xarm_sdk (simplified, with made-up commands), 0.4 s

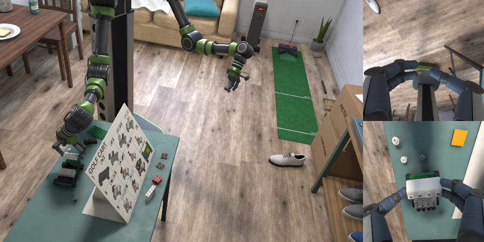R 369 -697 81, 3 1 -100, 84 54 3, 57, tips 0 -36 137, 12 38 139, -12 38 140. L 656 149 162, 0 0 -100, 5 -100 0, 20, tips 0 19 129, 12 -18 131, -12 -18 131. Base. Camera 1263 -1220 1142, -42 64 -64, 78 62 10
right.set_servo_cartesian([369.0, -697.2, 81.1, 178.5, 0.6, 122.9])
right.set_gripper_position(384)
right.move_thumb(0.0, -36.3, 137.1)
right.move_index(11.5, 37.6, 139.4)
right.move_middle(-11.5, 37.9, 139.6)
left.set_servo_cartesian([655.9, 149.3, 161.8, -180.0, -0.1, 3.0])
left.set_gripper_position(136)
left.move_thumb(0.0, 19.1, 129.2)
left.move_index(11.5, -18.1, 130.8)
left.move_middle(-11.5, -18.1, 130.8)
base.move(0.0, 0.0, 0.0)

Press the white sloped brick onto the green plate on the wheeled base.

right.set_servo_cartesian([369.0, -702.8, 74.8, 178.8, 1.2, 122.7])
right.set_gripper_position(284)
right.move_thumb(0.0, -9.7, 127.0)
right.move_index(11.5, 15.0, 133.5)
right.move_middle(-11.5, 15.0, 132.7)
left.set_servo_cartesian([655.8, 150.1, 161.7, -180.1, -0.1, 3.0])
left.set_gripper_position(138)
left.move_thumb(0.0, 19.3, 129.3)
left.move_index(11.5, -18.4, 131.0)
left.move_middle(-11.5, -18.4, 131.0)
